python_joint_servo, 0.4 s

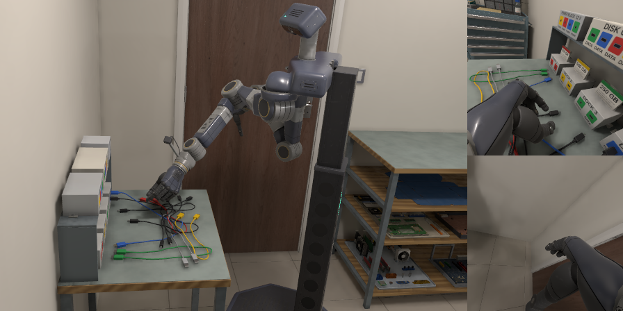R joints 27 5 -3 128 14 -98 -17, 390 -280 133, 0 0 -100, 100 0 0, 96, tips 15 -12 123, 21 106 124, 4 106 125, -13 107 122, -28 104 102. L joints -42 81 129 102 4 3 -13, 457 406 85, 64 31 -70, 44 -90 1, 11, tips 15 -29 124, 15 -66 126, 6 -43 74, -10 -40 66, -21 -39 59. Torso joints 660. Base. Camera -224 1760 834, 26 -90 -36, -95 -30 8
right.servo_j([0.469, 0.092, -0.059, 2.237, 0.252, -1.716, -0.292])
right.gripper.move(0.096)
right.move_thumb(0.015, -0.012, 0.123)
right.move_index(0.021, 0.106, 0.124)
right.move_middle(0.004, 0.106, 0.125)
right.move_ring(-0.013, 0.107, 0.122)
right.move_little(-0.028, 0.104, 0.102)
left.servo_j([-0.741, 1.418, 2.247, 1.778, 0.074, 0.050, -0.222])
left.gripper.move(0.011)
left.move_thumb(0.015, -0.029, 0.124)
left.move_index(0.015, -0.066, 0.126)
left.move_middle(0.006, -0.043, 0.074)
left.move_ring(-0.010, -0.040, 0.066)
left.move_little(-0.021, -0.039, 0.059)
torso.move(0.660)
base.move(0.000, 0.000, 0.000)

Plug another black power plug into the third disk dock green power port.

right.servo_j([0.470, 0.091, -0.058, 2.238, 0.253, -1.716, -0.293])
left.servo_j([-0.571, 1.356, 2.259, 1.713, 0.010, -0.069, -0.283])
left.move_index(0.015, -0.066, 0.125)
